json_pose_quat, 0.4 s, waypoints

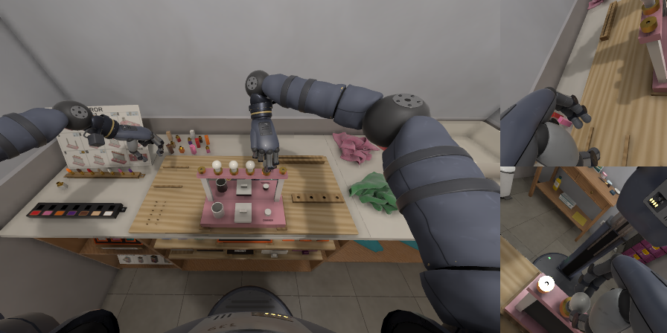R 492 -56 1073, 0 0 -100, -98 -17 0, 23, tips 15 28 124, 24 65 125, 6 66 125, -10 43 56, -22 42 51. L 563 357 1034, 1 0 -100, -64 77 0, 35, tips 16 -22 124, 23 -72 125, 6 -72 125, -10 -40 66, -21 -39 59. Base. Head 0 48. Camera 129 0 1456, 67 0 -74, 0 -100 0
{"right": {"position": [0.492, -0.056, 1.073], "rotation": [0.003, 0.766, -0.643, -0.001], "gripper": 0.023, "thumb": [0.015, 0.028, 0.124], "index": [0.024, 0.065, 0.125], "middle": [0.006, 0.066, 0.125], "ring": [-0.010, 0.043, 0.056], "little": [-0.022, 0.042, 0.051]}, "left": {"position": [0.563, 0.357, 1.034], "rotation": [0.003, -0.340, 0.940, -0.001], "gripper": 0.035, "thumb": [0.016, -0.022, 0.124], "index": [0.023, -0.072, 0.125], "middle": [0.006, -0.072, 0.125], "ring": [-0.010, -0.040, 0.066], "little": [-0.021, -0.039, 0.059]}, "base": [0.000, 0.000, 0.000], "head": [0.001, 0.837]}

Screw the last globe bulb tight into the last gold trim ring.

{"right": {"position": [0.492, -0.056, 1.071], "rotation": [0.001, 0.601, -0.799, 0.003], "gripper": 0.008, "thumb": [0.016, 0.038, 0.122], "index": [0.023, 0.062, 0.124], "middle": [0.006, 0.059, 0.123], "little": [-0.021, 0.040, 0.052]}, "left": {"position": [0.564, 0.358, 1.034], "rotation": [0.005, -0.341, 0.940, 0.001], "thumb": [0.015, -0.022, 0.124], "middle": [0.006, -0.071, 0.125], "ring": [-0.010, -0.040, 0.065]}, "base": [0.000, 0.000, 0.001]}
